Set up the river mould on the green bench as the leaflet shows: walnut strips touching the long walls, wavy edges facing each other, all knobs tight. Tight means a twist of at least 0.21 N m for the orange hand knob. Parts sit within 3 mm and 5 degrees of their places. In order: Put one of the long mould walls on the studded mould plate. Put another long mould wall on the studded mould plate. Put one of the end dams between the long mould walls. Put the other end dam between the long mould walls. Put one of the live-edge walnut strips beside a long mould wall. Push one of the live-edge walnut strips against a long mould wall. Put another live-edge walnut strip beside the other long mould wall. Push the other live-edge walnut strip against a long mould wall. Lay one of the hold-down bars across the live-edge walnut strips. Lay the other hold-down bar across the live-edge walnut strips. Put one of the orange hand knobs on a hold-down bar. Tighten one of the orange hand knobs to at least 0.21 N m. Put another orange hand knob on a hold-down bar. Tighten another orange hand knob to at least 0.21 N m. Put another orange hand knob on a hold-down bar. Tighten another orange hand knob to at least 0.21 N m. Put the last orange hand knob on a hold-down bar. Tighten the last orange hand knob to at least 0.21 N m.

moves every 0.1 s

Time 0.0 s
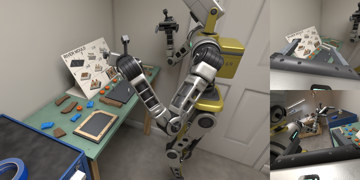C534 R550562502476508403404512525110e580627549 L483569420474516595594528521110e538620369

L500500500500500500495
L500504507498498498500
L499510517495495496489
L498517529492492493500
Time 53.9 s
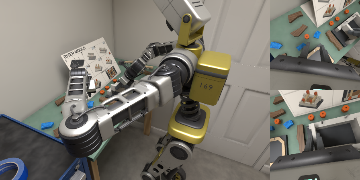C534 R476637458444579525541500591011e534595511 L441621414484581556596500528035e471575314

R500504500
R500504500
R500504500
R500504500
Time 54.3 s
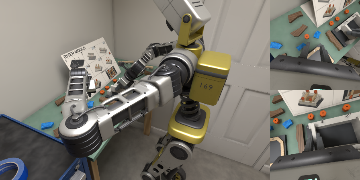C534 R476639458444579525541500591011e535596511 L441621414484581556596500528035e471575314

R500503500
hold
hold
hold
R500507500
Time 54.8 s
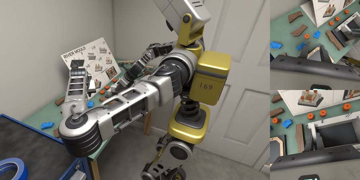C534 R476639458444579525541500591011e535597511 L441621414484581556596500528035e471575314

R500514500
R500515500
R500512500
hold
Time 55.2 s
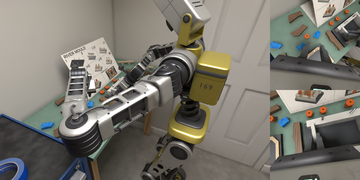C534 R476645458444579525541500591011e536599510 L441621414484581556596500528035e471575314

R501502500
hold
hold
R500500500500500500500
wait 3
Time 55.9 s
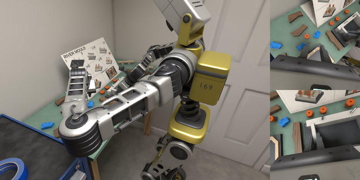C534 R476645458443578525541500591011e536600510 L441621414484581556596500528035e471575314

R500500500500500500513
hold
hold
hold
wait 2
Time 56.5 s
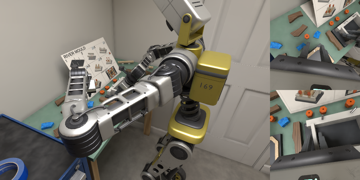C534 R476645458443578525541500591024e536600510 L441621414484581556596500528035e471575314

R500489500500500498500 L506506507500495500503
R501477502 L512512514499488499504
R503469514499501499500 L518517521499482499500
R505467530499503500500 L522521527499478499503
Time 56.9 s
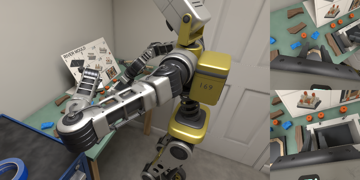C534 R477635462445580525542500591024e536595513 L447627421474582551589499546042e468578319

R507472542500504500500 L525523530499475499500
R508479548500504499500 L525523530499473500503
R509483551500504499500 L525523529499473500500
R510484551500504500500e540481523 L525522528499475499500
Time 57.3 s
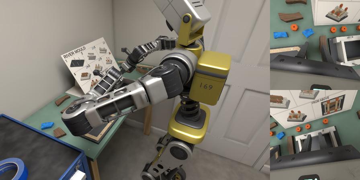C534 R480625484447580528547500588024e550588525 L458637435458583536564500577045e459591343

R510484552500505500500 L522520525499478499500
R509484552500505500500 L518518519499482500500e505520547
R509484551500504499500 L512515512500488500500e506513530
R509484551500504499500 L507513506500494500500e504508514
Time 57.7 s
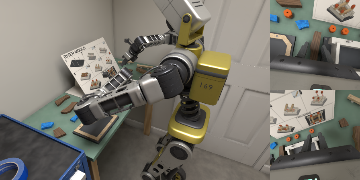C534 R483618507450580531553500585024e567580532 L464644442451583524544500590045e460601363

R509484551500504500500 L502509502
R509484551500505500500 L500504501
R510484551500505500500 L500501500
R509485550500504499500
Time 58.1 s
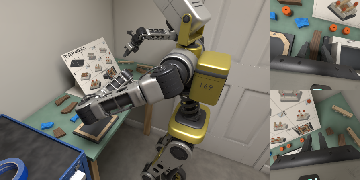C534 R487611529452581535559500581024e580575534 L465646443451583524544500590045e461602364

R508486545500504499500
R507488538500503500500
R506492528500502500500
R503494519500502500500
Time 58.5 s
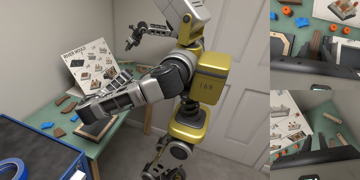C534 R489607545454581536562500579024e585573534 L465646443451584524544500590045e461602364

R501497510
R501499503
hold
hold
hold
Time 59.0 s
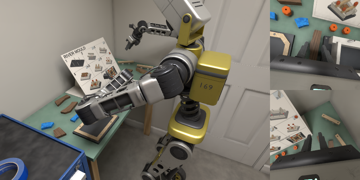C534 R489606546454581537563500578024e585573534 L465646443451584524544500590045e461602364

L500502501500499500500
L500505501
L500506501
L500505501500500500497
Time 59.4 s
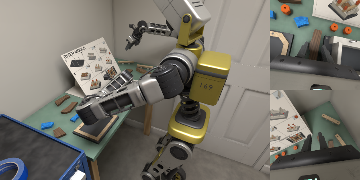C534 R489606546454581537563500578024e585573534 L464648443450583524543500590045e461602364

L500505500
L500506500
L499506500
L500505500
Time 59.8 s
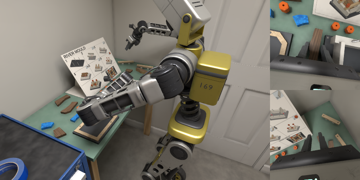C534 R489606546454581537563500578024e585573534 L464650443450584524543500590042e462603364

hold
hold
L500500500500500499460
L500500500500500499460
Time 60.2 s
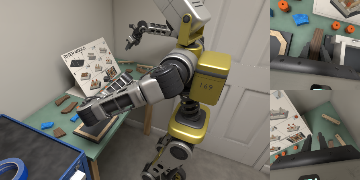C534 R489606546454581537563500578024e585573534 L464651443451584524543500590035e462604364

L500500500500500500465
hold
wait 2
L500489500
L500476500
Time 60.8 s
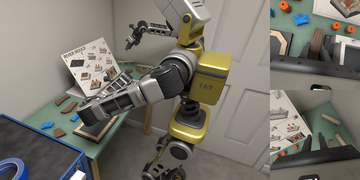C534 R489606546454581537563500578024e585573534 L464649443451584524543500590035e462603364

L500463501500501500500
L501457503500503500500e488471508
L507462511500512500500e488468508
L512473518500522500500e493477505
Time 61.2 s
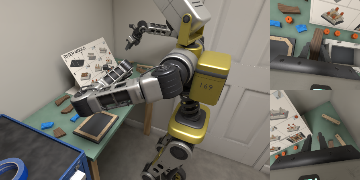C534 R489606546454581537563500578024e585573534 L466632445453584528551500586035e457593367

L516487523500527500500e496488502
L517497524500529500500
L517502524500529500500
L517503523501529500500
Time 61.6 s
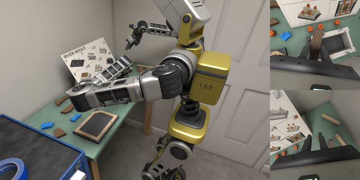C534 R489606546454581537563500578024e585573534 L473630456469584544582500557035e456589368

L518503523501529500500
L519502522500530500500
L519502522500530499500e501501507
L518502521500529499500e502501510
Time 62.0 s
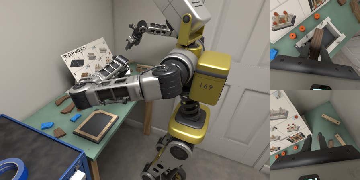C534 R489606546454581537563500578024e585573534 L480631466492584554599500515035e456588370

L518503521501529500500e502498514
L517503520501528500500
L515502517500525500500
L513502514500521500500
